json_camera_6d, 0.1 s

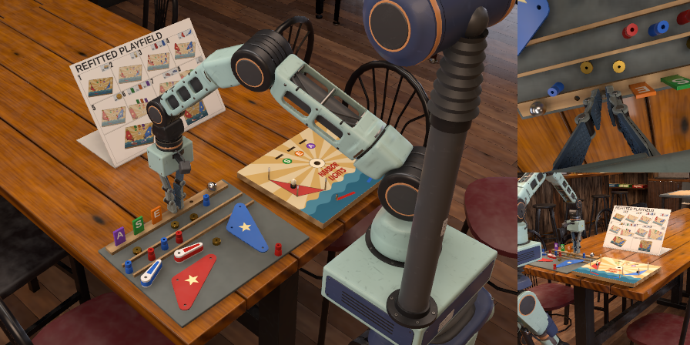R -210 77 1718, 0 79 61, -70 44 -57, 11. Base. Camera 1154, 0 -79 -61
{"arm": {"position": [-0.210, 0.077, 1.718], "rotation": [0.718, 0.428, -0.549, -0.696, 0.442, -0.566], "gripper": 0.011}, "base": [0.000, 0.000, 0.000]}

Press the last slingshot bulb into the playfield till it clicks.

{"arm": {"position": [-0.209, 0.067, 1.711], "rotation": [0.718, 0.428, -0.548, -0.696, 0.442, -0.566], "gripper": 0.000}, "base": [0.000, 0.000, 0.000]}
